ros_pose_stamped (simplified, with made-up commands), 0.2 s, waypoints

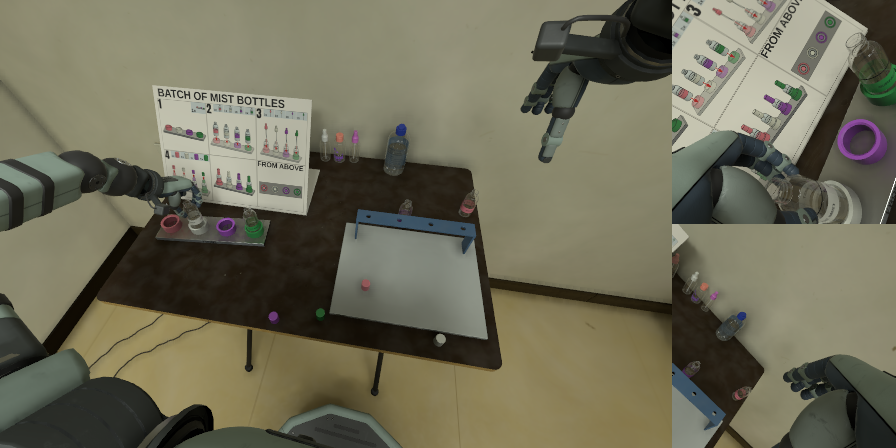R 485 -149 439, 0 0 -100, 100 0 0, 81, tips 13 -10 103, 18 89 104, 3 90 105, -11 90 102. L 520 482 89, -3 2 -100, -98 20 3, 27, tips 13 -18 104, 20 -58 105, 4 -57 105, -8 -35 48. Base. Head 13 52. Camera 127 18 651, 60 14 -79, 22 -97 0
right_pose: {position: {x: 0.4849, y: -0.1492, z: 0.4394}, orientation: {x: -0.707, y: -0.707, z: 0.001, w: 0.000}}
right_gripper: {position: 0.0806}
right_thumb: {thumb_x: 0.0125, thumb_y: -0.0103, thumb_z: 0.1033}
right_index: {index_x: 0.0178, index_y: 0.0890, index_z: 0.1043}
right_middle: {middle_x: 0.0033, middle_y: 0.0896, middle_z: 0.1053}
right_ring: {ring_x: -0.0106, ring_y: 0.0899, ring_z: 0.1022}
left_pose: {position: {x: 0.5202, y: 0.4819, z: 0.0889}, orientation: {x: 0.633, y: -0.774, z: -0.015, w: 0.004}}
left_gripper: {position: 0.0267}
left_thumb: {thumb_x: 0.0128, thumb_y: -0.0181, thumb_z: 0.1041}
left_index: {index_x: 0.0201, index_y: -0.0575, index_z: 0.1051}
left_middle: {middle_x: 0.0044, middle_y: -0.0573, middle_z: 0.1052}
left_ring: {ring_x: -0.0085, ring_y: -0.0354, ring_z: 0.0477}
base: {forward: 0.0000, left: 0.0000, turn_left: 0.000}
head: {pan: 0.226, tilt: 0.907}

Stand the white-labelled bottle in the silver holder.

right_pose: {position: {x: 0.4841, y: -0.1491, z: 0.4398}, orientation: {x: -0.707, y: -0.707, z: 0.000, w: 0.000}}
left_pose: {position: {x: 0.5190, y: 0.4826, z: 0.0764}, orientation: {x: 0.633, y: -0.774, z: -0.014, w: 0.003}}
left_gripper: {position: 0.0123}
left_thumb: {thumb_x: 0.0135, thumb_y: -0.0334, thumb_z: 0.1003}
left_index: {index_x: 0.0189, index_y: -0.0491, index_z: 0.1031}
left_middle: {middle_x: 0.0045, middle_y: -0.0500, middle_z: 0.1029}
left_ring: {ring_x: -0.0084, ring_y: -0.0342, ring_z: 0.0488}
head: {pan: 0.227, tilt: 0.904}
